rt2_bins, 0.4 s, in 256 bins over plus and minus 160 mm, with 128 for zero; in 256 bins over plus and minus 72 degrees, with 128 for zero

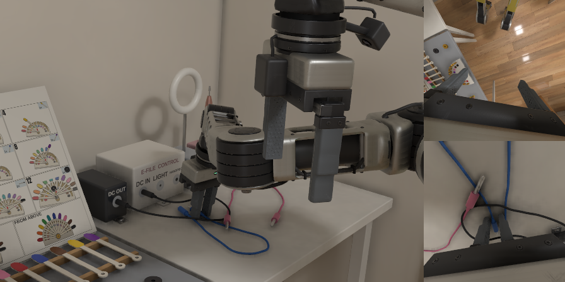R 319 -541 14, 8 -17 -98, 91 42 0, 20. L 399 62 338, 0 0 -100, 0 100 0, 110. Base. Camera 658 614 555, -28 -91 -31, -96 28 5

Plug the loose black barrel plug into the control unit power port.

0 131 119 128 128 128 128 210 128 128 128 128 128 128 0 128 128 128
